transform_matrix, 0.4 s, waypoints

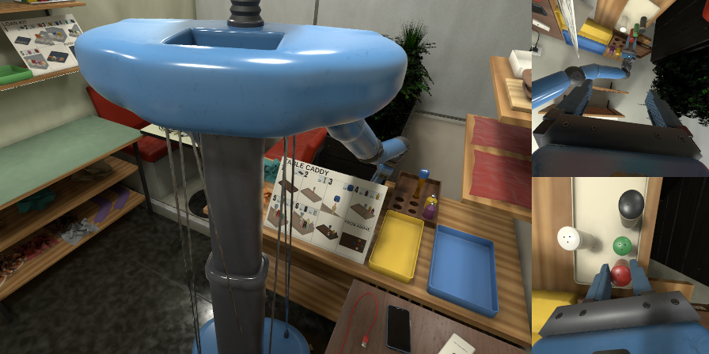R 554 -489 75, 2 28 -96, 100 -8 0, 35. L 511 -86 437, -3 -85 -53, 100 -4 0, 94. Base. Camera -708 -158 915, 82 12 -56, 16 -99 2
right matrix: 0.081 0.997 0.022 0.554 0.957 -0.083 0.278 -0.489 0.279 -0.002 -0.960 0.075; gripper: 0.035
left matrix: 0.020 0.999 -0.030 0.511 0.528 -0.036 -0.849 -0.086 -0.849 0.001 -0.528 0.437; gripper: 0.094
base: 0.000 0.000 0.000

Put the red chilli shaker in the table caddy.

right matrix: 0.252 0.965 0.073 0.539 0.928 -0.262 0.265 -0.521 0.275 0.001 -0.962 0.115; gripper: 0.032
left matrix: 0.022 0.999 -0.028 0.511 0.527 -0.035 -0.849 -0.086 -0.850 0.004 -0.527 0.437
base: 0.001 0.000 0.000
